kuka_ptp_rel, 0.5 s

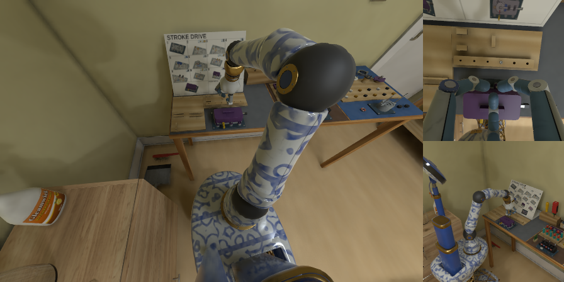R joints 44 15 40 104 -14 49 127, 535 -82 84, 28 -4 -96, -57 -81 -13, 15, tips 0 -16 133, 13 8 132, -14 8 133. Torso joints 362. Base. Head -14 57. Camera 7 134 563, 52 -13 -84, -25 -97 0

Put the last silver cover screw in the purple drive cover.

PTP_REL {A1 -2.15, A2 12.14, A3 -2.39, A4 -8.98, A5 -2.42, A6 3.42, A7 -4.87}
GRIP(15.3)
